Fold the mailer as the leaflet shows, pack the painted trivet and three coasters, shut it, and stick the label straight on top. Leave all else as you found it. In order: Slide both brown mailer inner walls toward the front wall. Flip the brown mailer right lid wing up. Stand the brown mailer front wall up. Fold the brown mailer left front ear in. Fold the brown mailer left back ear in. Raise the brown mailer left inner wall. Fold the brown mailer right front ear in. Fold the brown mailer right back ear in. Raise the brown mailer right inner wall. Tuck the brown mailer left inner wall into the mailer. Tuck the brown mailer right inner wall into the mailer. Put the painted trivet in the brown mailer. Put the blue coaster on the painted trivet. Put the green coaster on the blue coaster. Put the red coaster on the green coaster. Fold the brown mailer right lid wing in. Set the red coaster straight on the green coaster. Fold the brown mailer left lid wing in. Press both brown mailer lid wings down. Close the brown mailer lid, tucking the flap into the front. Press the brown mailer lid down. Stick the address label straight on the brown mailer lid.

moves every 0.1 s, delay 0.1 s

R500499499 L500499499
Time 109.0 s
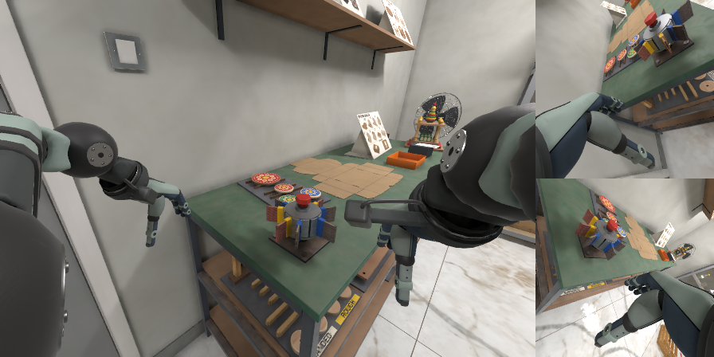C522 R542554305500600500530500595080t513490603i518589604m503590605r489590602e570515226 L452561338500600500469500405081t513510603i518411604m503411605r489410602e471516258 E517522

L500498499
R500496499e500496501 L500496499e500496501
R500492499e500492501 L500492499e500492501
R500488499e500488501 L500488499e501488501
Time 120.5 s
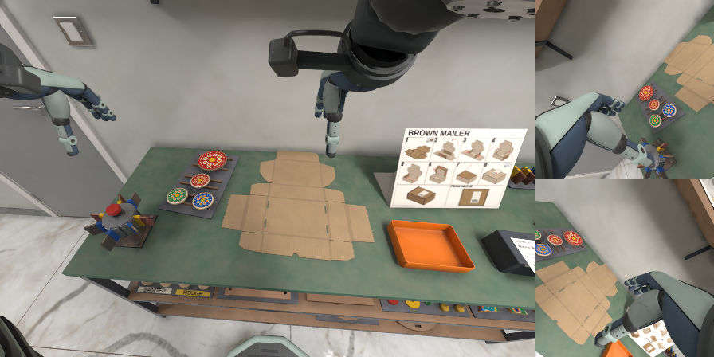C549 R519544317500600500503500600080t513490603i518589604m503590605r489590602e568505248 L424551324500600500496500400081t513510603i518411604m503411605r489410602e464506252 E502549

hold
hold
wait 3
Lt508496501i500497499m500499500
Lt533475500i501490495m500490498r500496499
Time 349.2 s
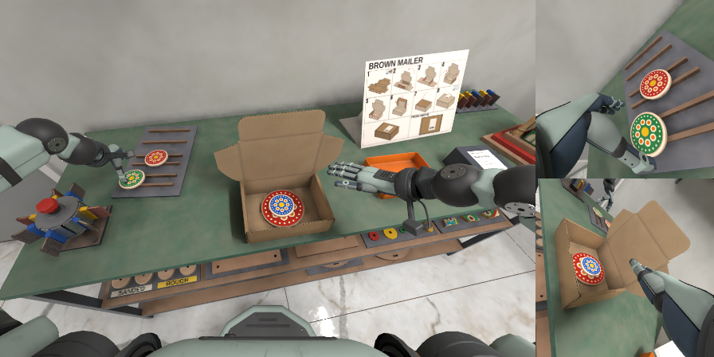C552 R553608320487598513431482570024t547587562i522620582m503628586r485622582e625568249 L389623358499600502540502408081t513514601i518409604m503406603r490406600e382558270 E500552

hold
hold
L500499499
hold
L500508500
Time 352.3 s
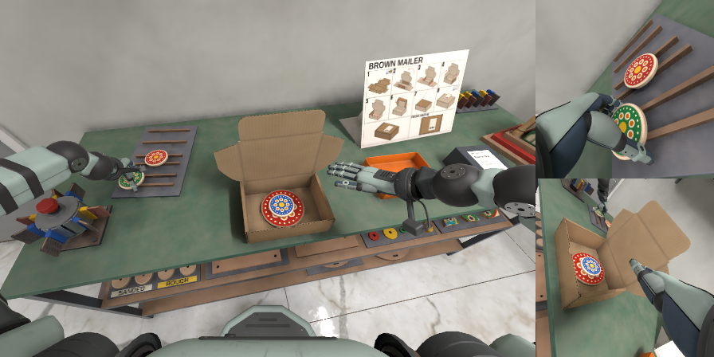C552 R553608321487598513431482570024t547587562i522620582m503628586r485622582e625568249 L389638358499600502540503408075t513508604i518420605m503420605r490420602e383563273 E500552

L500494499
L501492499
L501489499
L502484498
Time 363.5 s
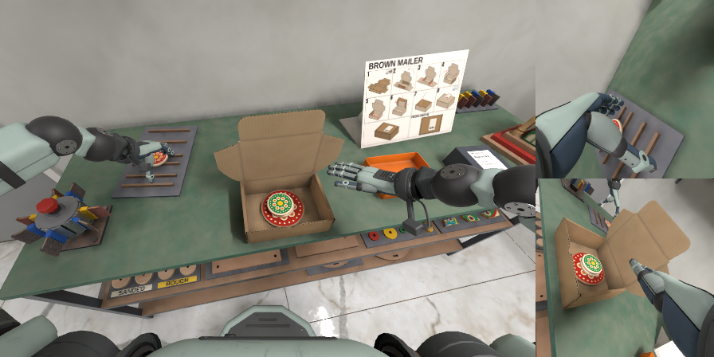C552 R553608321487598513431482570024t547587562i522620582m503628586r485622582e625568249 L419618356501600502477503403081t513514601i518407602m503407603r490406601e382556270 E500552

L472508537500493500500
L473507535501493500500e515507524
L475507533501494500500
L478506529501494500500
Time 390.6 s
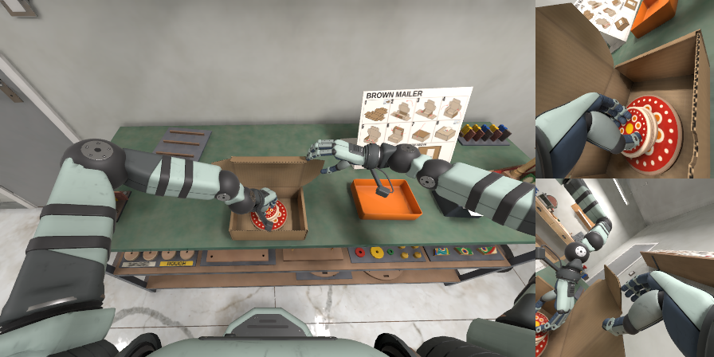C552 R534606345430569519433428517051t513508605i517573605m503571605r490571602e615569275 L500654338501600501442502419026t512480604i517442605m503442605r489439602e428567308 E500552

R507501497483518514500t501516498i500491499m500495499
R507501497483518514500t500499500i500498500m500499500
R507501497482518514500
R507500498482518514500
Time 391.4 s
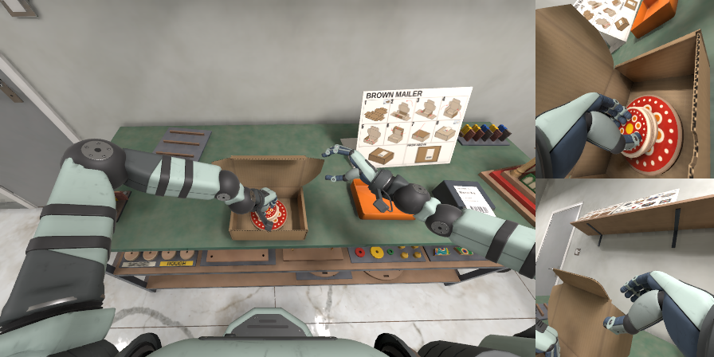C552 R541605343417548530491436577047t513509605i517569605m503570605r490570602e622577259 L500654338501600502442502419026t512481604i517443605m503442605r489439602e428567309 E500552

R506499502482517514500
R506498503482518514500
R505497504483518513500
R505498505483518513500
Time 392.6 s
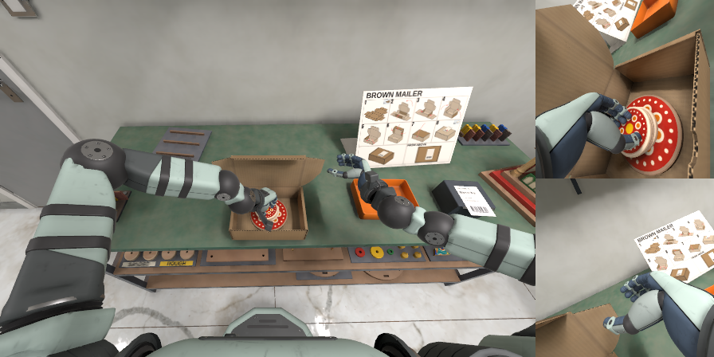C552 R549614350425533557561500580047t513509605i517570605m503570605r490570602e622577260 L500654338501600502442502419026t512480604i517442605m503441605r489439602e428567309 E500552

R503544510500503500500
R501527506
R500511502
hold
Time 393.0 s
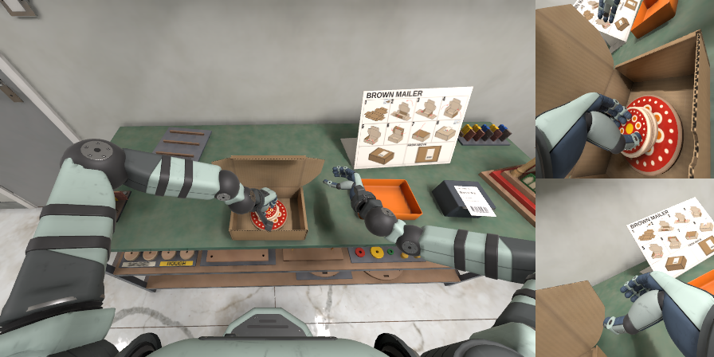C552 R550629353427533559563500578047t513509605i517570605m503570605r490570602e618584268 L500654338501600501442502419026t512480604i517443605m503441605r489439602e428567308 E500552

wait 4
R499500501
hold
hold
R485501505499496500500t500503500i500497500m500497500r500497500
R471501509499492500500t500505500i500495500m500495500r500495500
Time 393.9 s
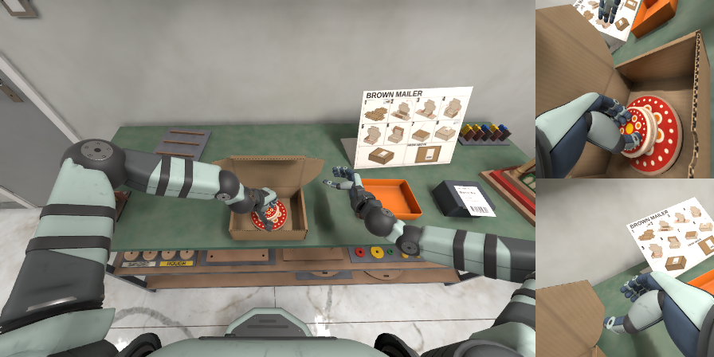C552 R550629353427533559563500578047t513509605i517570605m503570605r490570602e618584269 L500654338501600502442502419026t512480604i517442605m503441605r489439602e428567309 E500552

R466501509499490500500m500495500
R470501505499491500500t500504500i500495500m500495500r500495500e491502514
R483501494500493500500t500504500i500495500m500495500r500495500
R495501483500494500500t500504500
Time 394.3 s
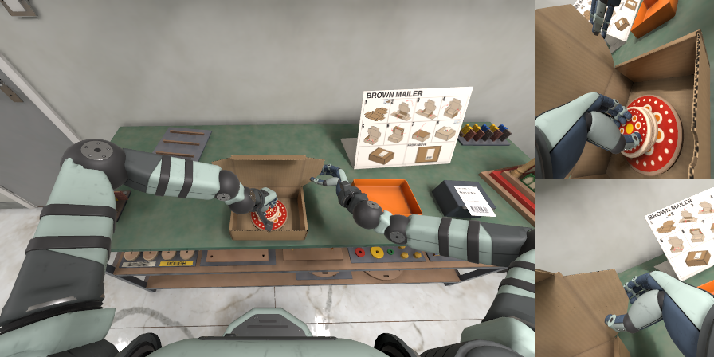C552 R538630356420534549553501585038t513514605i517565605m503564605r490566602e614584276 L501654338501600501442502419026t512480604i517442605m503441605r489439602e428567308 E500552

R499500477500495500500m500499500r500499500
R496501477500495500500t500512498i500493499m500496499r500498500
R491502480t501519495i500489497m500494498r500497499
R486501483t500499500i500501500m500499500r500496500
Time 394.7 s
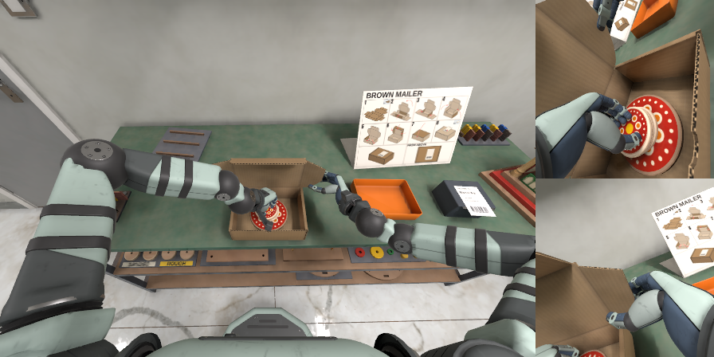C552 R536630347416534543546500589029t513519604i517560605m503562605r490564602e616584272 L500654338501600502442502419026t512480604i517442605m503441605r489439602e428567308 E500552

R478500486500502500500
R473498491500506500500i501504501r500499500
R470498498500509500500i501501500
R469499506500510500500i501499500r500501500
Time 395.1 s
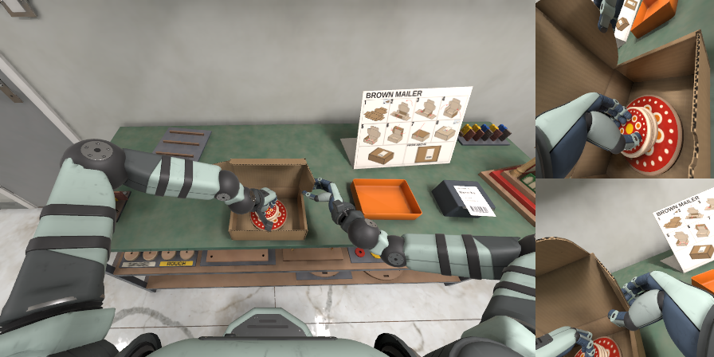C552 R529630342418534546549500587030t513520604i517563605m503561606r490560602e613588276 L500654338501600502442502419026t512481604i517443605m503441605r489439602e427567309 E500552

R471499513500512499500i501497500
R474499517499513499500i500495500
R478501519499513500500i500495500e456527525
R484502519499511500500i500496500
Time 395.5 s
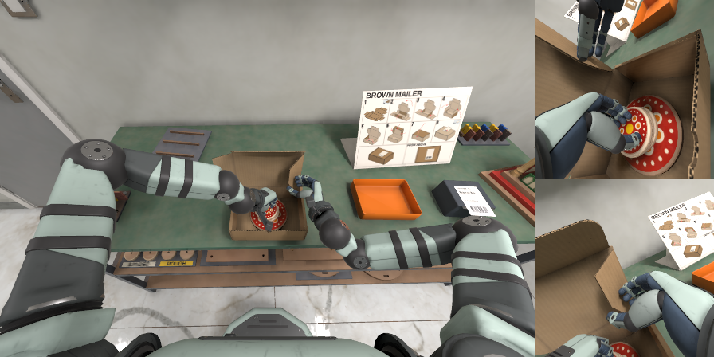C552 R519629346427534560563500577031t513518604i518563606m503561605r490561602e598599289 L500654338501600502442502419026t512480604i517443605m503441605r489439602e428567309 E500552

R495502507500504500500
R506501493500497500500
R515502482500493500500i500501500
R518501479500492501500
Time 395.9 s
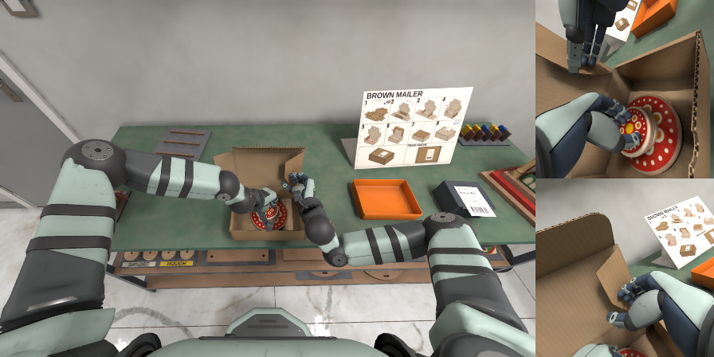C552 R517630348431535564568500573029t513518604i518558605m503561605r490561602e593603292 L501654338501600501442502419026t512480604i517442605m504441605r489439602e428567308 E500552

R521501483500493500500i500502500
R523500489500495500500i500502500
R525500494500496500500
R524500497500497500500
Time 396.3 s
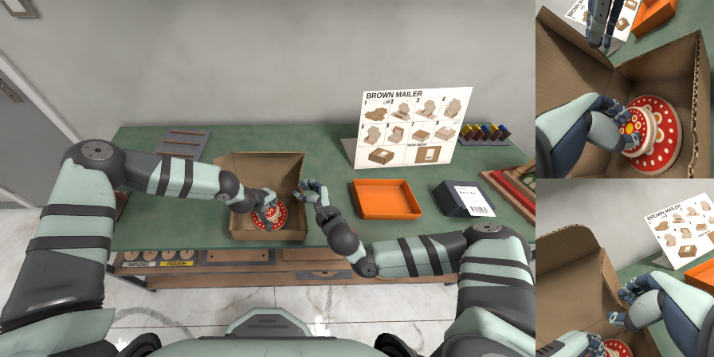C552 R525630341425534557561500579030t513518604i518560605m503561605r490561602e606597283 L501654338501600502442502419026t512480604i517442605m503441605r489439602e428567309 E500552

R515501499
R505501500
hold
hold
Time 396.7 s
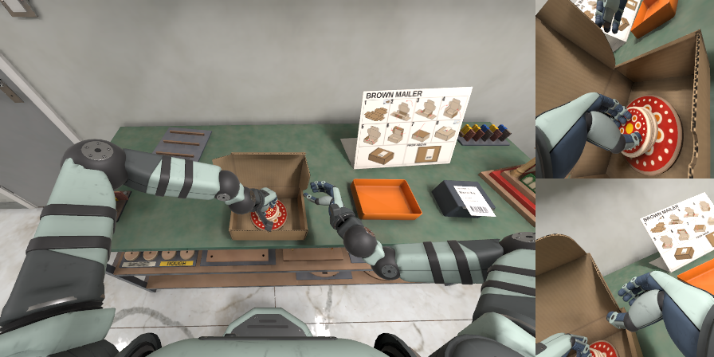C552 R532630340424534555559500581030t513518604i518560605m503561605r490561602e612592276 L500654338501600502442502419026t512480604i517442605m503441605r489439602e428567309 E500552

hold
R502499498503493491500 L496505489499502501500t500502500i500497500m500498500
R504498495507485481500 L496493481499503501500t500505501i500494501m500495501r500496500
R505497492509482477500 L496481477500503500500t500509500i501493500m500492500r500493500
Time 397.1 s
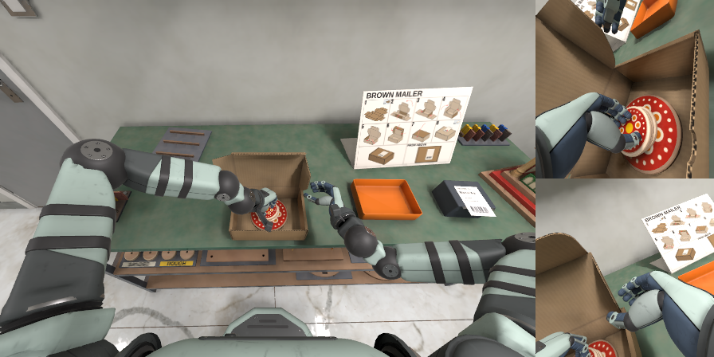C552 R533630339424537553556496583030t513518604i518560605m503561605r490561602e613590275 L500654336501600501441501419028t512480604i517439605m503440605r489439602e427567308 E500552

R505497488509483476500 L494470479502503499500t500510500i500492500m500491500r500492500
R505497486509483476500 L485471481503505498500r500494500
R505498487509482477500 L476477484504506497500
R505499489509482477500 L468483486504506496500e451501477
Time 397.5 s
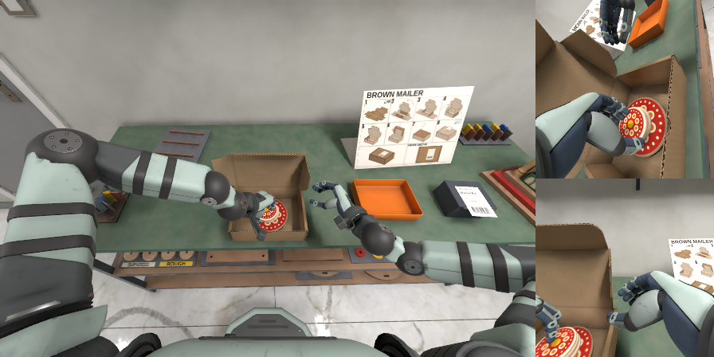C552 R535630335429558540527470591030t513518604i518560605m503561605r490561602e619582265 L496644327502600503437504423046t512490604i517432605m503431605r489431602e420559304 E500552

R505499490509483476500 L464487486504506495500
R505498490509483476500 L462490485504506495500
R504498489509482476500 L460492486505506495500
R504499490509482477500 L457494492507504493500
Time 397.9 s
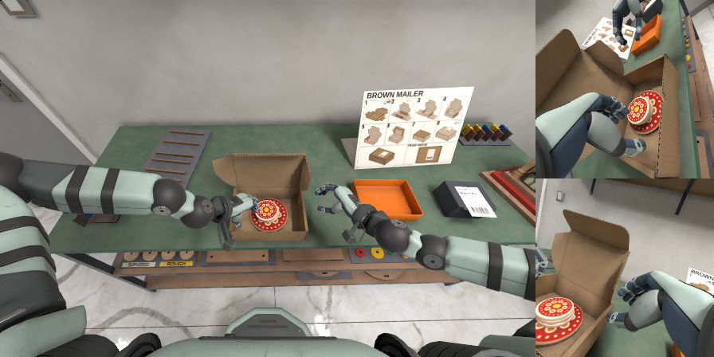C552 R539630330443576532490455589030t513518604i518560605m503561605r490561602e623578257 L483638322509599509431513429048t512491604i517431605m503430605r489430602e399560291 E500552

R503499492509483477500 L452496499510501489500
R501499494509483476500e501495499 L451499504512500487500
R498499495507484477500e499494506 L454500507512499487500
R490501494500490482500e494490520 L471501507505493485500
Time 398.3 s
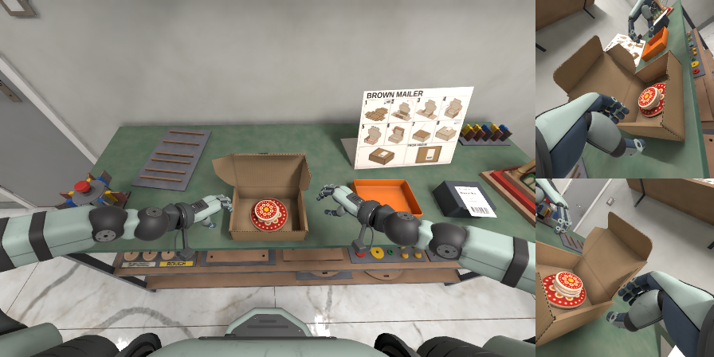C552 R541630327464588531453454575030t513518604i518560605m503561605r490561602e624575254 L464635322523595522432532434048t512491604i517431605m503430605r489430602e377572264 E500552

R482501493492496487500 L488502505497486482500
R473503491489499490500 L497503503492483480500
R465504490489500490500 L497502503492482479500
R457505495490503491500 L496501502492482479500
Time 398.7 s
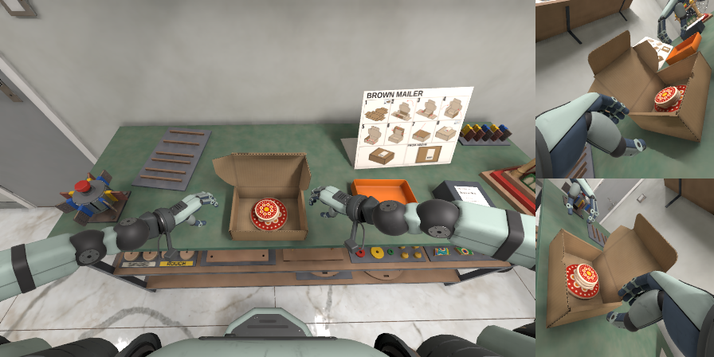C552 R534631324481596521437472573030t513518604i518560605m503561605r490561602e619568266 L457636325542587527454546424049t512491604i517431605m503430605r489430602e373577253 E500552

R453506502492505493500e440471564 L496501501493483479500
R453510511493506494500e434479556 L496501502493483480500
R455515516493506495500e432488546 L496500503492483480500
R462521520494505496500e442501534 L497500505492483480500
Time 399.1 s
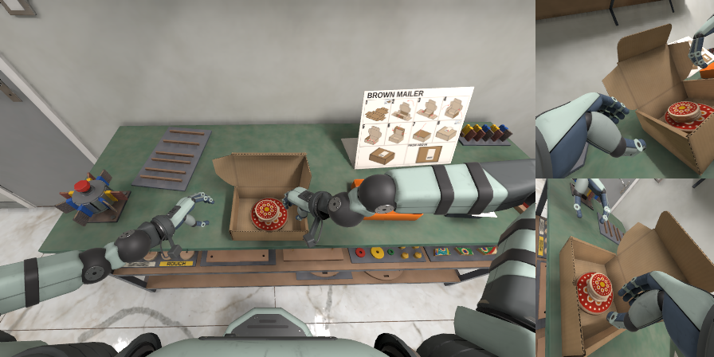C552 R516634325493599509440489579030t513518604i518560605m503561605r490561602e596556292 L456636326560574531489545412049t512491604i517431605m503430605r489430602e374580253 E500552

R470526522495503497500e457513524 L497500506493483480500
R479528520496502498500 L496498508493482480500
R487528516497502498500 L495498509493482480500
R494524508 L495498511493483479500
